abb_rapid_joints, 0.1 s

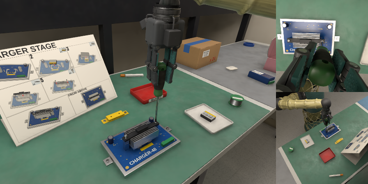R joints 127 30 79 89 -59 -98 -121, 726 -68 236, 1 1 -100, -2 -100 -1, 31. Torso joints 470. Base. Camera 341 162 440, 79 -34 -51, -38 -92 3
MoveAbsJ [126.9,30.3,78.9,89.0,-58.7,-98.2,-120.7], vmax, fine, tool0;
g_MoveTo 31.1;
Set_torso [470.1];
Set_base [0.0,0.0,0.0];

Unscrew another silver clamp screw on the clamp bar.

MoveAbsJ [123.9,30.8,83.0,89.2,-60.8,-100.2,-146.1], vmax, fine, tool0;
g_MoveTo 0.0;
Set_base [0.0,0.1,0.0];
